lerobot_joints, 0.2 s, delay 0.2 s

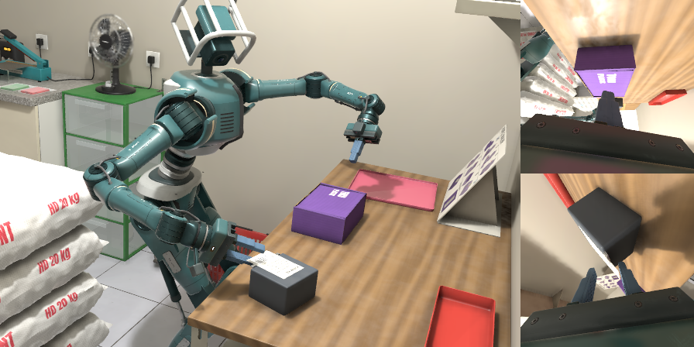R joints 134 122 -130 88 -45 53 -145, 391 -564 929, 85 40 -33, -43 20 -88, 40. L joints 99 31 -98 74 -42 68 -81, 531 44 1010, -13 -67 -73, 92 -36 17, 0. Torso joints 350. Base. Camera 690 -1715 1569, -24 91 -34, 96 28 8
{"right_j1.pos": 134.4, "right_j2.pos": 122.0, "right_j3.pos": -130.0, "right_j4.pos": 88.1, "right_j5.pos": -45.3, "right_j6.pos": 53.0, "right_j7.pos": -144.8, "right_grip.pos": 37, "left_j1.pos": 98.8, "left_j2.pos": 30.9, "left_j3.pos": -98.0, "left_j4.pos": 73.6, "left_j5.pos": -42.4, "left_j6.pos": 68.4, "left_j7.pos": -81.3, "left_grip.pos": 0, "t1.pos": 350.2, "forward.pos": 0.0, "left.pos": 0.0, "turn_left.pos": 0.0}

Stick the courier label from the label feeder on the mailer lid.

{"right_j1.pos": 134.4, "right_j2.pos": 122.0, "right_j3.pos": -130.0, "right_j4.pos": 88.0, "right_j5.pos": -45.3, "right_j6.pos": 53.1, "right_j7.pos": -144.9, "right_grip.pos": 1, "left_j1.pos": 98.8, "left_j2.pos": 30.9, "left_j3.pos": -98.0, "left_j4.pos": 73.6, "left_j5.pos": -42.4, "left_j6.pos": 68.5, "left_j7.pos": -81.3, "left_grip.pos": 1, "t1.pos": 350.2, "forward.pos": 0.0, "left.pos": 0.1, "turn_left.pos": 0.0}
